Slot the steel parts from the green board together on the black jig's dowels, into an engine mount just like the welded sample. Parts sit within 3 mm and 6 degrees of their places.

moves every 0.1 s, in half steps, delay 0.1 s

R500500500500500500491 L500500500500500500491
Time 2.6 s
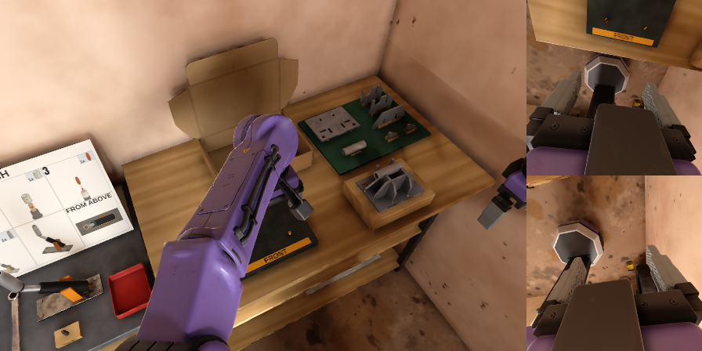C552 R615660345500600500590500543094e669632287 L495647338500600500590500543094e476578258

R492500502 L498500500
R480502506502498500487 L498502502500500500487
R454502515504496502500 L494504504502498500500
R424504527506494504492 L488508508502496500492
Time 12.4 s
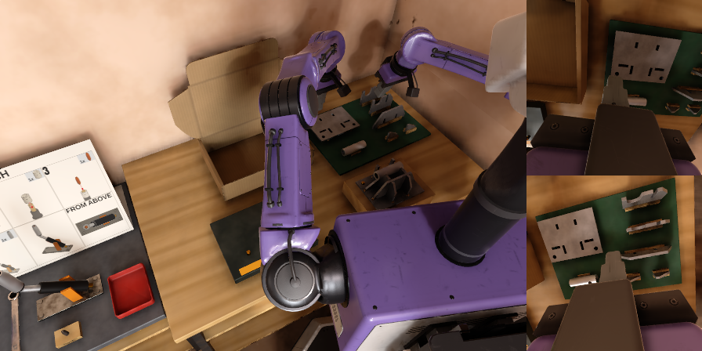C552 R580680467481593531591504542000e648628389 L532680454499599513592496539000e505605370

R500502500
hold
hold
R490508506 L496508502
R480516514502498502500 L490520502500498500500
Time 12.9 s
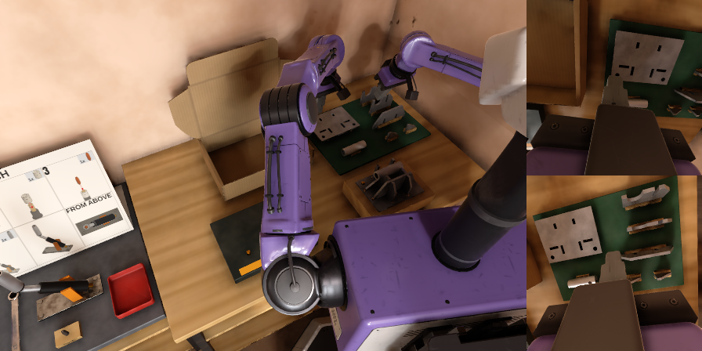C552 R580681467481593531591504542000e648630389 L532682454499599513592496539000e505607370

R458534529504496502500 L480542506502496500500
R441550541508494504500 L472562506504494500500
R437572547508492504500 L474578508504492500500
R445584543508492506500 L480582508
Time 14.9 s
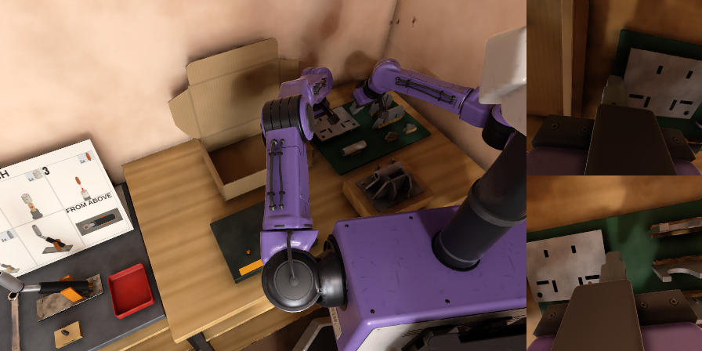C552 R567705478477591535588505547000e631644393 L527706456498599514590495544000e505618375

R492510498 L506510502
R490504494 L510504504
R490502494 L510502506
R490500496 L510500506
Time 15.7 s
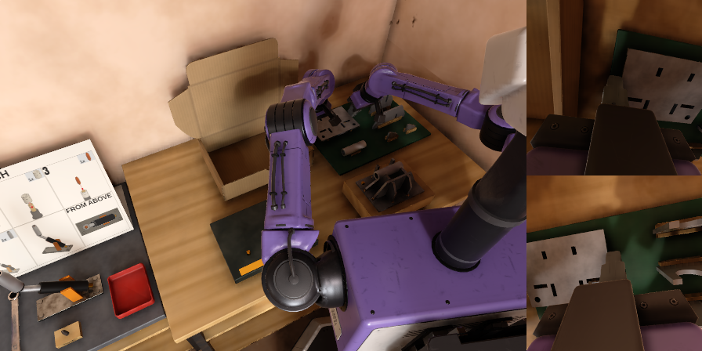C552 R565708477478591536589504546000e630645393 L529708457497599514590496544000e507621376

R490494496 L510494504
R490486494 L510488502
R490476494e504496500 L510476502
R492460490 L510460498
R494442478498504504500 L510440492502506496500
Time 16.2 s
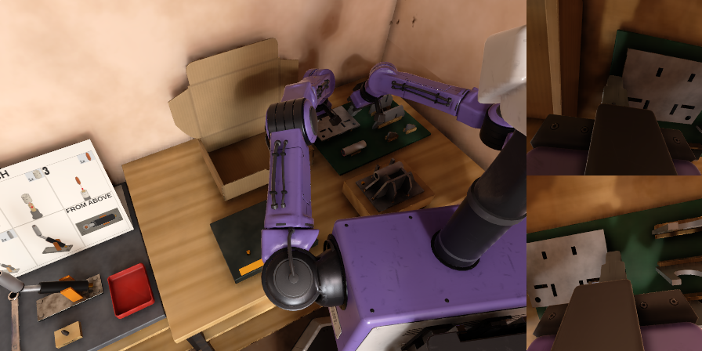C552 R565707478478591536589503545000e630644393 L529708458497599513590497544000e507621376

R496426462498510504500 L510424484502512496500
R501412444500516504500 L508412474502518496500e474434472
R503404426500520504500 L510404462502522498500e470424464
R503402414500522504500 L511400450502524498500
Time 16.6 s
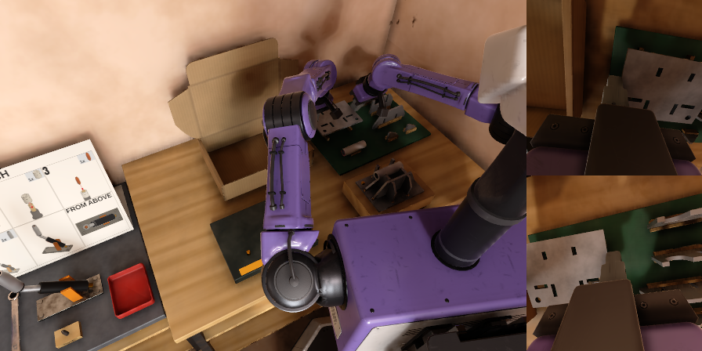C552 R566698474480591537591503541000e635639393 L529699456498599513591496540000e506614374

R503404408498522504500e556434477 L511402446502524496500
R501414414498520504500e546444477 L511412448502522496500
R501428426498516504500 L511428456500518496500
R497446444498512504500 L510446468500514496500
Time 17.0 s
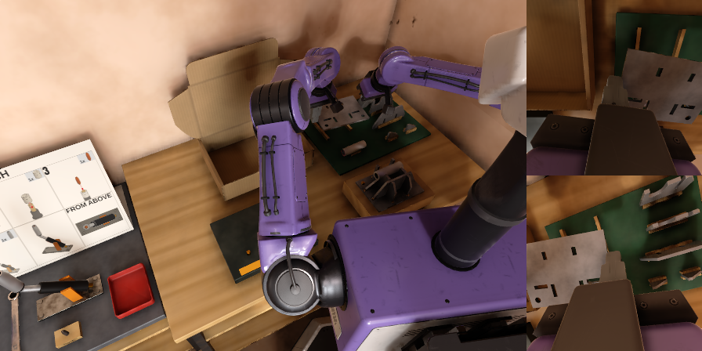C552 R569684462485591539595503530000e644628390 L529685448499599514596497529000e501602367

R497462460 L512462478500510496500
L512474488
hold
R490492492500500504500 L510490498
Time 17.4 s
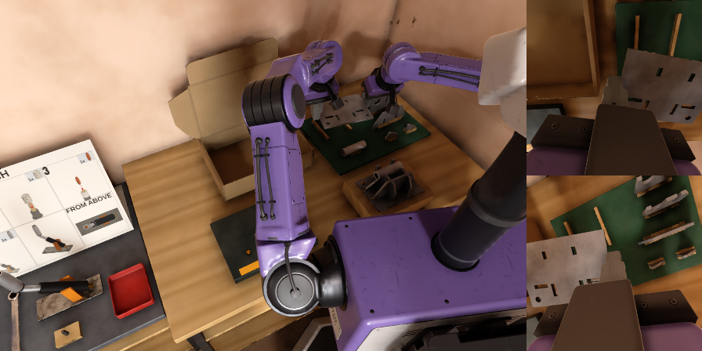C552 R570678455487591540597503524000e647623387 L529678444500599514597497523000e498597363

hold
hold
hold
B500500503
B499500511
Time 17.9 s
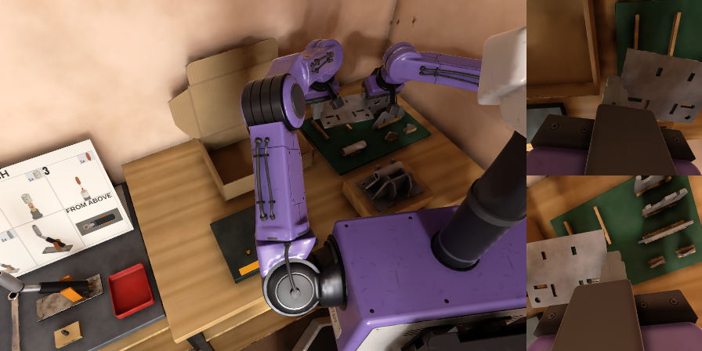C552 R570677455487591540597503524000e647623387 L529678444500599514597497522000e498596362

B498500524
R486492492 L506494498 B498500538
R484492492 B497500550
B496500560
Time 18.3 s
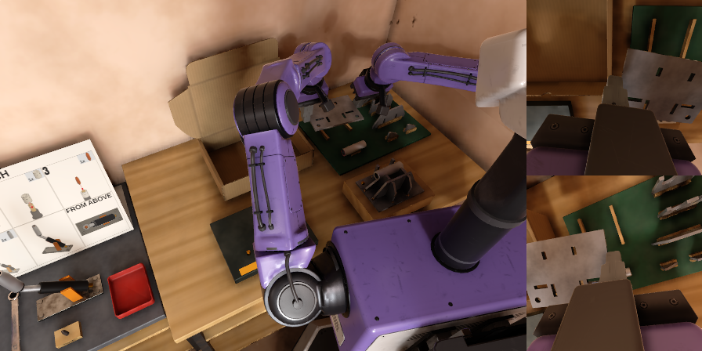C552 R558677454484591539595503531000e642623391 L519678440499599514596497529000e495596358

R486494492 L506494498 B495500569
L508494498 B495500576
R488494490 B494500581
L506494500 B494500583
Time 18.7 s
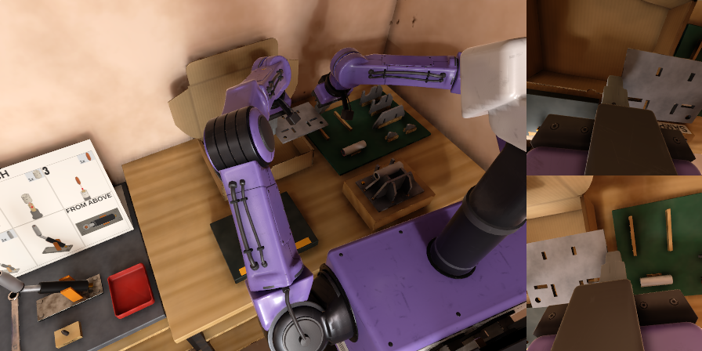C552 R528677448477591535587503549000e624623402 L492678426496599513588497547000e485596342

B494500584
B495500583
B495500579
B495500573
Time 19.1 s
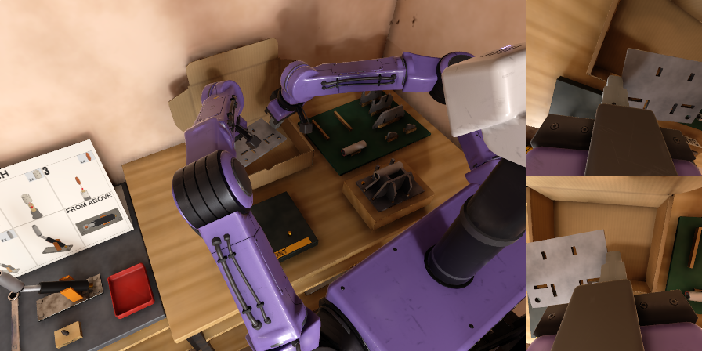C552 R495677432470591529574503567000e598623410 L465678403493599512575497566000e477596320

B495500565
L512494506 B496500556
R498492490 B497500544
R498494492 B498500531
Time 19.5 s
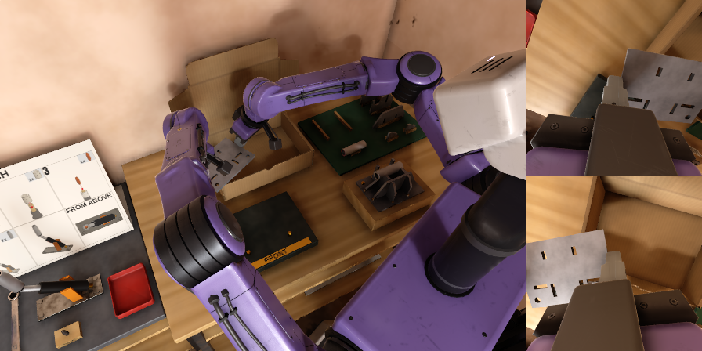C552 R472677416465591523561503579000e577623412 L448678382491599511562497578000e475596301

B499500517
R500494494 L512494510
L512494510
hold
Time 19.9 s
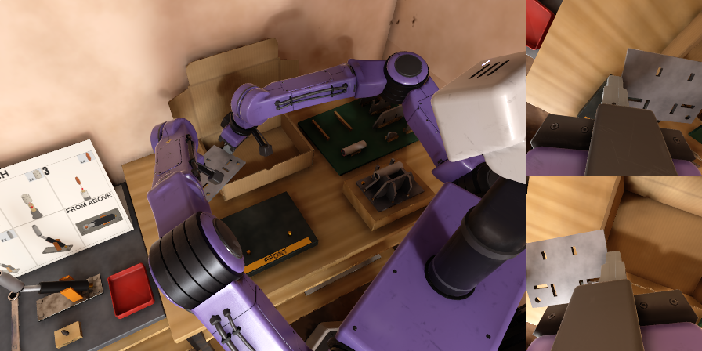C552 R467677412464591522557503582000e570623412 L444678376491599511559497581000e475596295

hold
hold
hold
R504496484498502502500 L512496504504502498500
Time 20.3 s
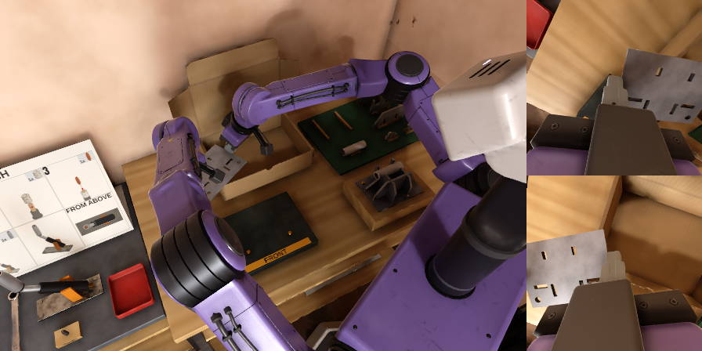C552 R468677412464591522558503582000e571623412 L445678377491599511559497581000e475596295

R512500478498504502500 L518500500504506498500
R528506464498510502500 L526506490504512498500
R543512451496514502500 L536512480502518498500
R563520433496522504500e532482506 L548520471502524498500
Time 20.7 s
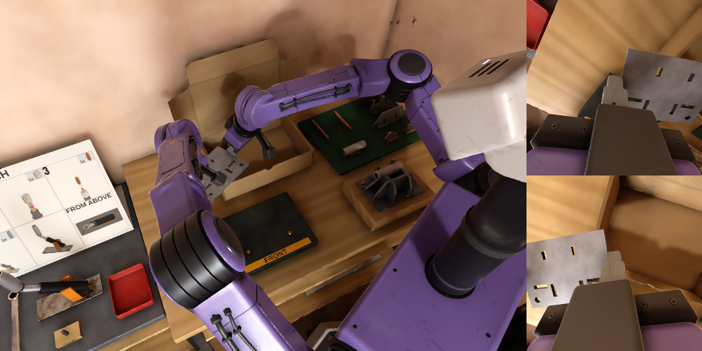C552 R470678410465591523560503580000e572622412 L446679376491599511562497579000e475596295

R579528421498528504500e536478504 L560528463502530498500
R591534409498534504500e534476502 L569534459504536496500
R597536403498536504500e526470496 L575536455504538496500
R599540401496538502500e514468490 L577538455502540496500
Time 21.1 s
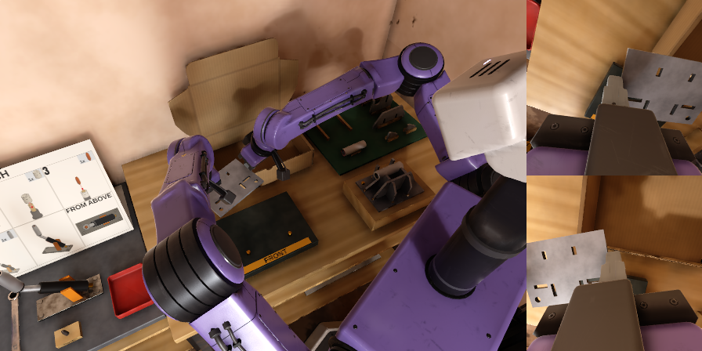C552 R481683401468591528570503571000e577618413 L453683370492599512571497570000e475593290

R597542401496538502500e502466486 L577542455502540496500
R589546407498536502500e490470484 L575544461502538496500
R577546419498532504500 L566546467502534496500
R553546439498524504500 L550546479502526496500
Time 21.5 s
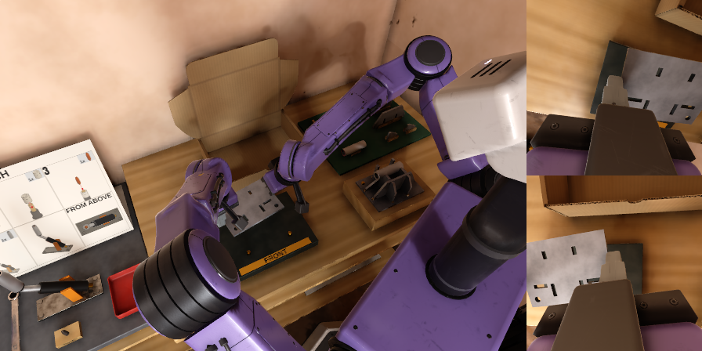C552 R498691386476591534584503553000e578613411 L464691362495599513585497552000e474590286

R533544458498518504500 L536546488502518496500
R512536476 L522538498
R502528488 L516530502502506496500
R496516492
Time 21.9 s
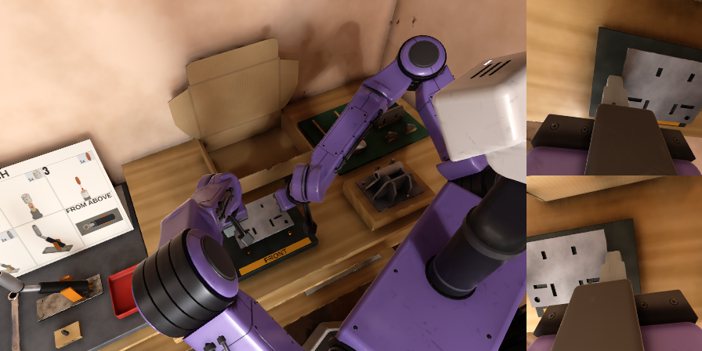C552 R505698380479591536589503545000e574612409 L468698360497599514590497544000e473592286

L512506502
R494498494
hold
hold
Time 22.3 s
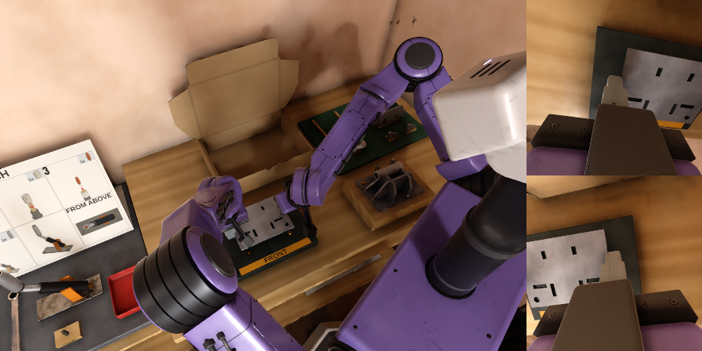C552 R505700379479591536589503545000e573612409 L468701360497599514590497543000e473592287

hold
R496496490 L514498498
R500498482e498504502 L518500490502500496500
R502502476 L520504484
R502506476 L520508482
R500508480 L518510488
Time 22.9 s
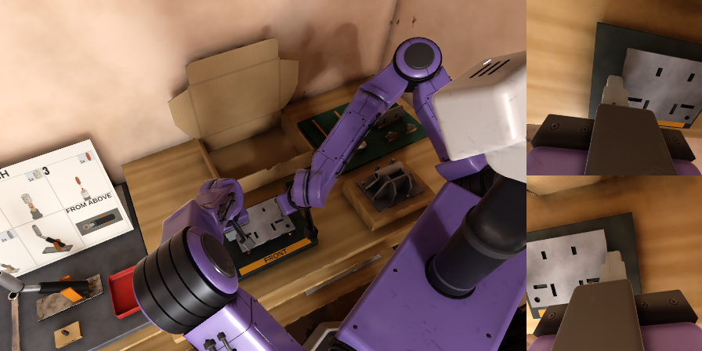C552 R506701378479591536590503544000e573613409 L469701358497599514590497543000e473592287

R498508486 L516510494
R496506492 L514508498
R494506494 L512508502
R492504496 L510506502
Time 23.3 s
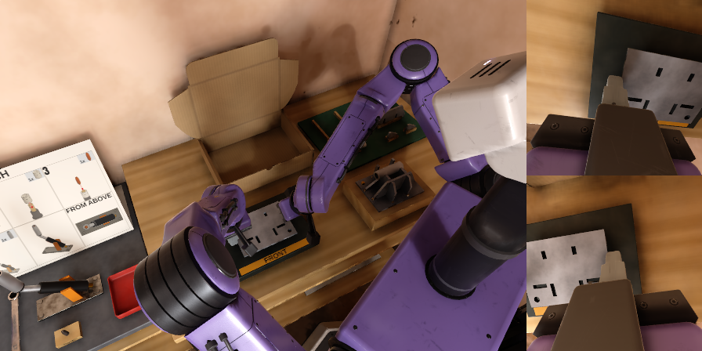C552 R507703376479591536589503545000e571613408 L470703356497599514590497543000e474592287

R492506496 L510508502
R492506496 L510508502
R492508496 L510510504
R492508496 L510510504
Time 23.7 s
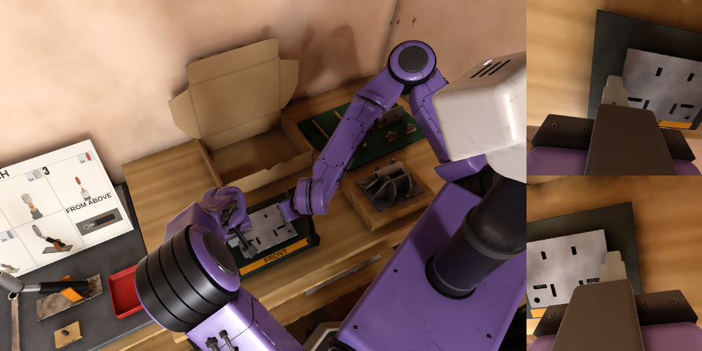C552 R507705376479591536589503545000e570614408 L470705356497599514590497543000e473592288

R492508496500498504500 L510510504
R492506496 L510508504
R492504496 L510508504
hold
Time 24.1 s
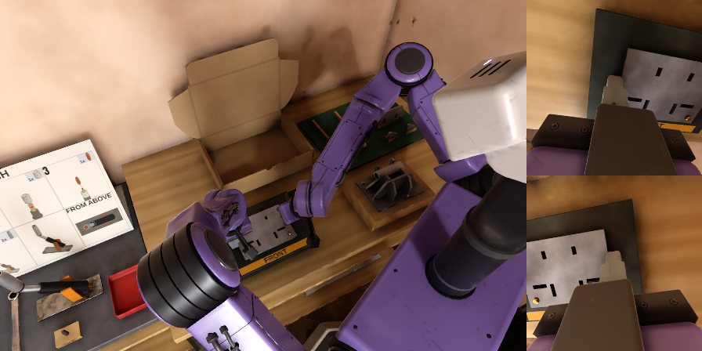C552 R507707376479591536589503545000e569615408 L470707356497599514590497543000e473593289

hold
hold
R498502498 L506502502
R502502500 L500500500e484506490
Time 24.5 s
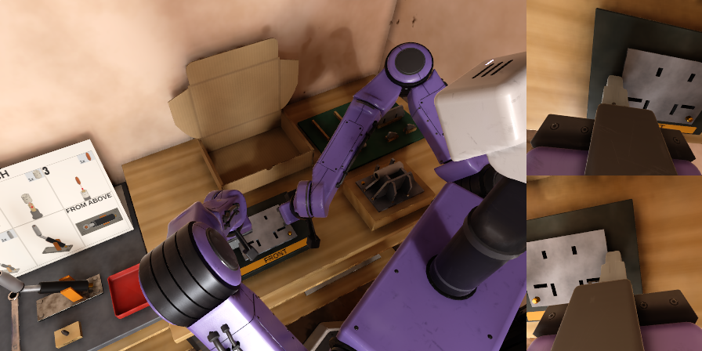C552 R507707376479591536589503545000e569615408 L470707356497599514590497543000e474593290

R506502502 L496500498e482506488
R508498504 L494498496e484506486
R510488504 L492486496e490498482
R510472506e528492508 L490470494e494490476
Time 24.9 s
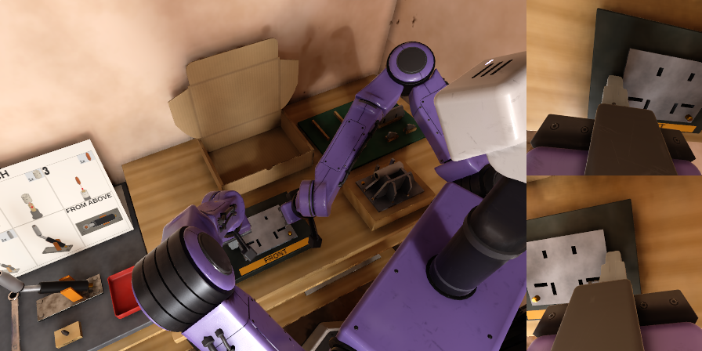C552 R508707376478591536589504545000e570615409 L470707356498599514590495543000e472594288

R516448516498506500500e544480509 L482444488e495480456
R526432530496514498500e564472509 L468424476500500500513e491476434
R545434561492528496500e592476515 L441420455e479480412
R563446587490538496510e616490521 L417426437500502500515
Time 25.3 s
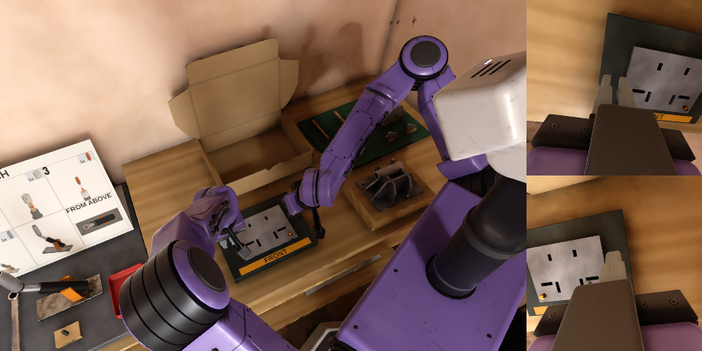C552 R510699379479591535591505542000e576613410 L466699354498599515590495543013e471592283

R577466611488544494500e630508526 L397440423
R584478621488546494519e634524522 L389452415498504500513
R586488627488546494500e632534516 L385458411
R588490627488548496509e626542508 L385462411498504500514
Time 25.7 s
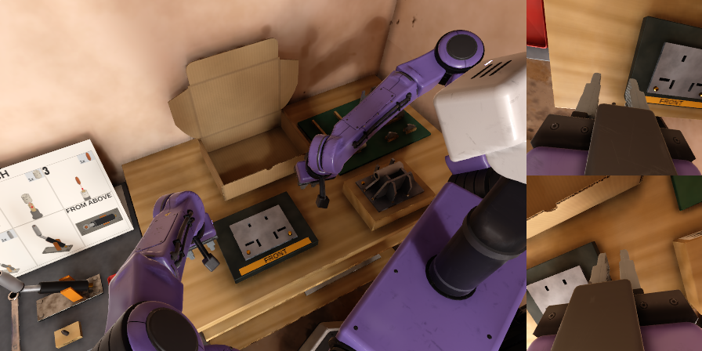C552 R522693396489594533598505520019e595613414 L451689342499599515591495541040e466590266

R586492627488548496500e618546502 L383462410
R586492627488548498500e608550495 L383462410500502500513
R586494627488548498500e596552491 L383464408498502500500
R586494627488548498500e588548487 L383464408498502502514
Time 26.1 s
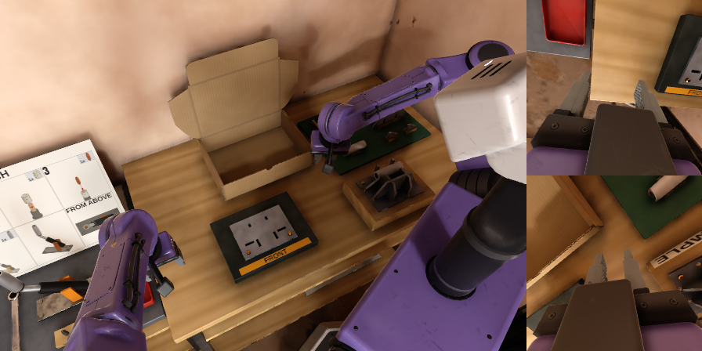C552 R535692415498596528600504495028e615620415 L433683328499599515591494540067e462594250

R586494627488548500500e572546485 L389466413498502502500
R584492627488548500500e562542485 L397468421498502502513
R584492627488548500500e550540487 L419474437
R584494625488548502500 L441482455498502500500
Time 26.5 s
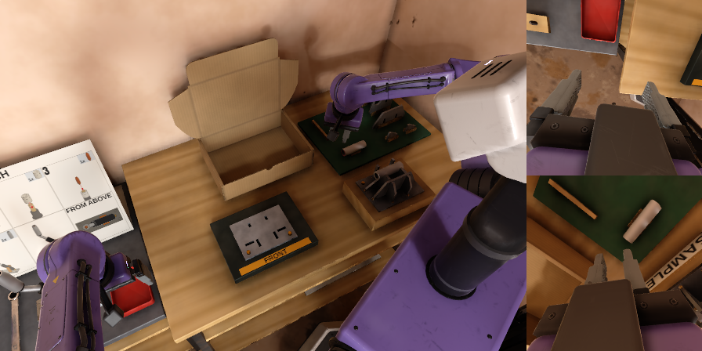C552 R548690435503598521595503470028e628627412 L416678315499599515592495539094e460599240

R584494627488548502500 L466490476
R584492627488548504500
R584492627490548504500 L494498496
R582490627490548506500
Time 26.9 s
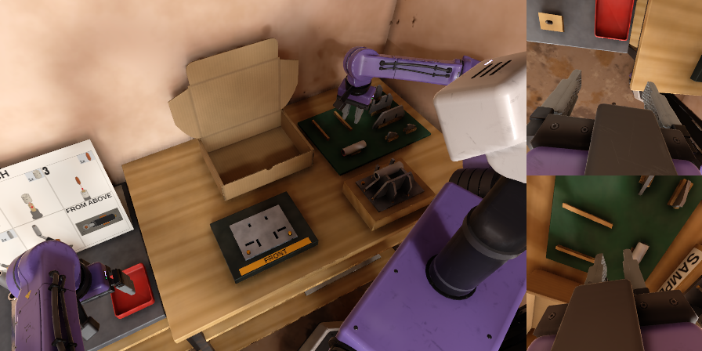C552 R560689454506599512584502446028e633632411 L410676311500599514592495538094e459601238

R582492627492546506500
R580492627492546506500
R580492627492546508500e458484517
R580494627492548508500e442486523
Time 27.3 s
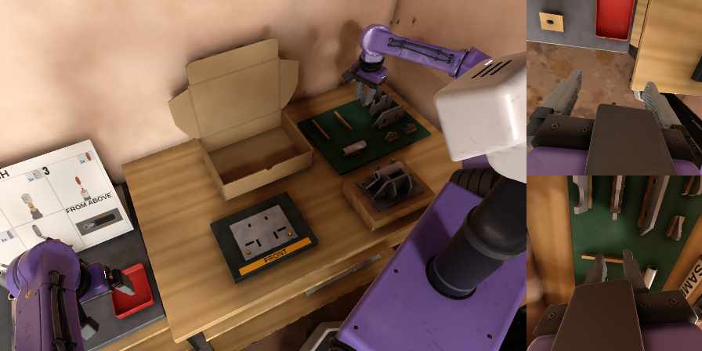C552 R571688471505600506571501429028e631631412 L410676310500599514592495538094e459601238

R576502621494546508500
R567512609496542508500
R545524577498530506500
R525530544
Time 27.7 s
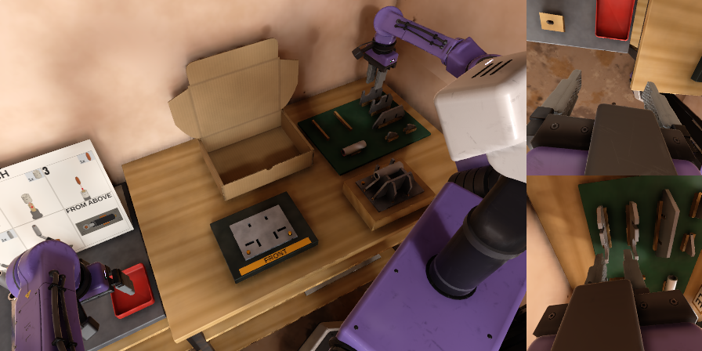C552 R584689492501600499549499413028e621629415 L410676311499599514592495538094e459600238

R510524518
R504514506
hold
hold
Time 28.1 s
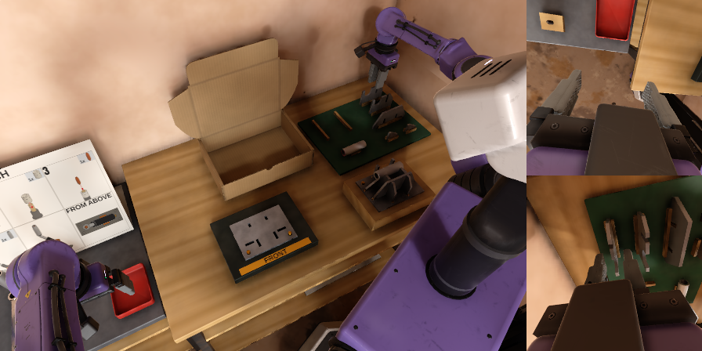C552 R586692496500600499545500410028e615630417 L410676311499599514592495538094e459601238

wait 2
R500512502
R498526502500500500494
R498540504
R498546504500500500493
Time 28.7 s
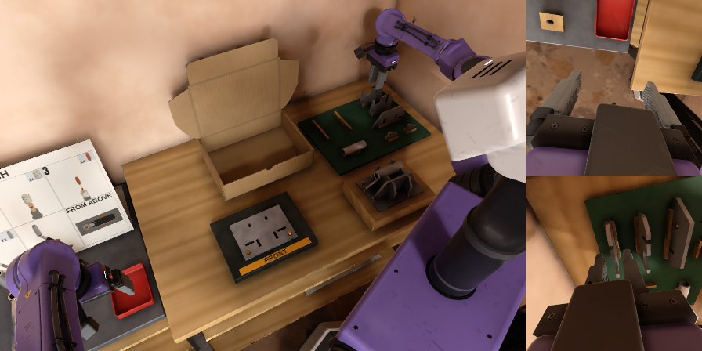C552 R586693496500600500545500410027e615631417 L410676310499599514592495538094e459601238

R498540502
R498528502
R500514500
hold
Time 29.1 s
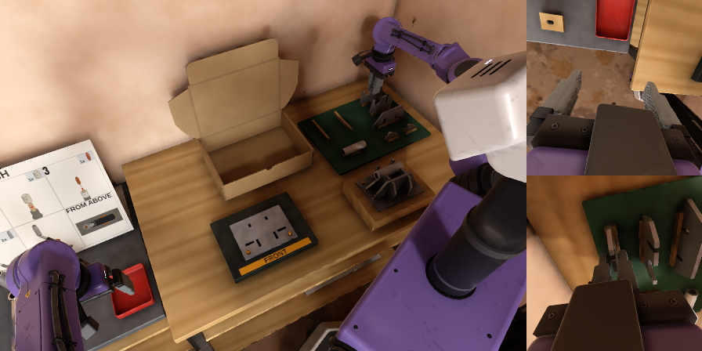C552 R586700496500600499545500410015e614633418 L410676311499599514592495538094e459601238

hold
hold
R500500500500500500485
hold
hold
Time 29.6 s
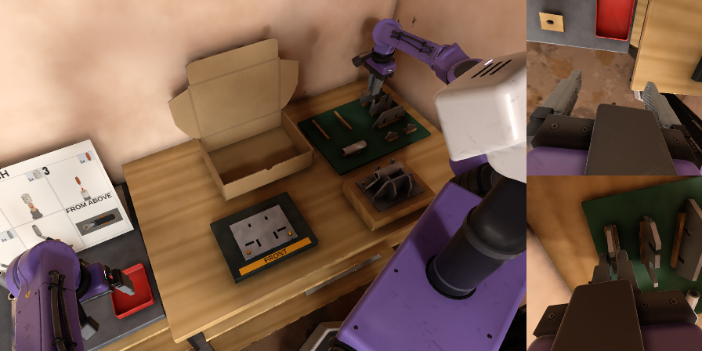C552 R586701496500600500545500410015e614633418 L410676311499599514592495538094e459601238

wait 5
R498500500
hold
hold
R498490500
R500476500
R498452498502496500500
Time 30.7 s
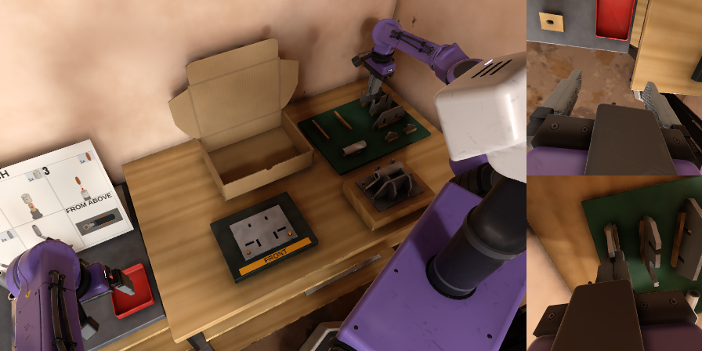C552 R586701496500600500545500410005e613633418 L410676311499599514592495538094e459601238

R496428494502490500500
R482406476502482500500e528470488
R467396456500474500500e538470482
R447404429500468500500 L500500498
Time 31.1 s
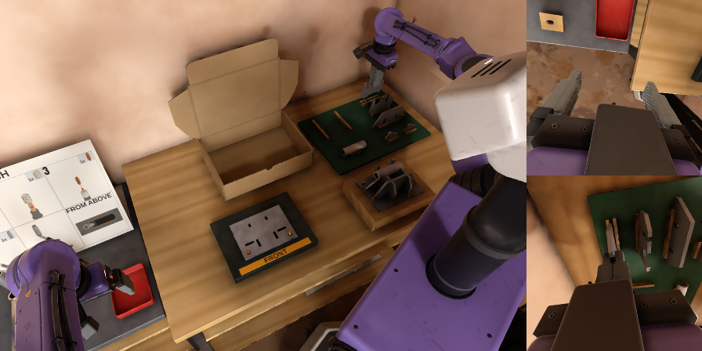C552 R585692496500600500548500412005e615630417 L410676311499599514592495538094e459601238

R431422407500464500500
R419450391498464500500
R412470383498464500500
R408484381498464500500e526502490
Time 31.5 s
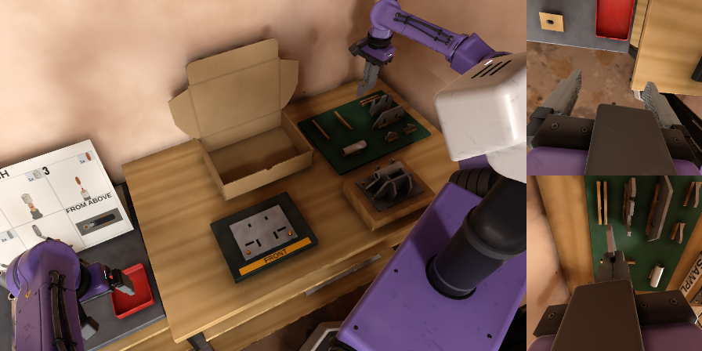C552 R574678481500600501565501424005e624626414 L410676310500599514592495538094e459601238

R408492379498464500500
R408496379498464500500
R410498377498464500500
R408498377498462500500
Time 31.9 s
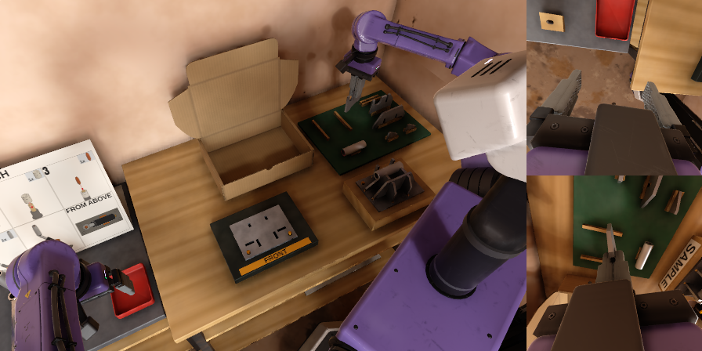C552 R560677463500600501578500438005e627626412 L410676311500599514592495538094e459600238

R408498377498462500500
R408498377498462502500e468478506
R408498377498464502500e460476507
R408500377498464502500
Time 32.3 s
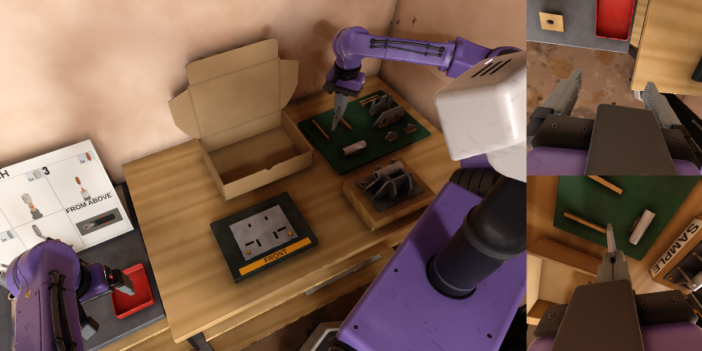C552 R546677444500600500589500455005e624622412 L410676310499599514592495538094e459600238

R410500377498464500500
R408500377498464500500
R408500377498464500500e424462503
R408500377498464502500e416466501
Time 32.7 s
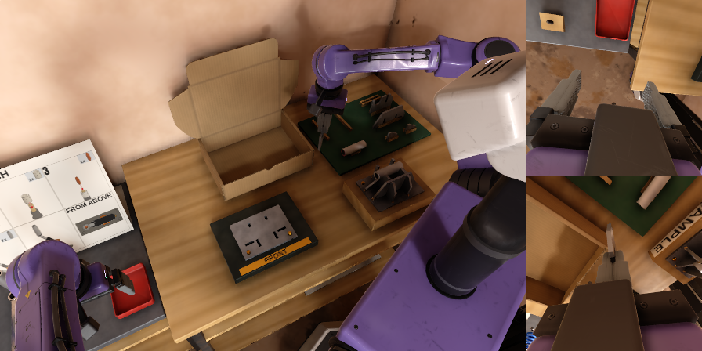C552 R532677426500600500596500473005e616617413 L410676311499599514592495538094e459600238

R408498377500464502500e412470497
R408500377500462502500e404470493
R408498377500462500500e400472489
R408500377498462500500
